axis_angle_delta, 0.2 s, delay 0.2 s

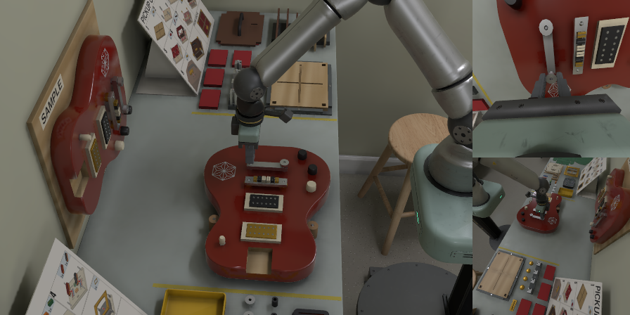R 551 -14 105, 0 0 -100, 1 100 0, 22. Base. Camera 461 1102 1207, 8 -70 -70, -100 -9 -2

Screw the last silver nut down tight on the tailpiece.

position: 0.0 0.0 -1.1; rotation: -0.05 0.32 -0.94 0.1; gripper: 0.0
base: 0.0 0.0 0.0
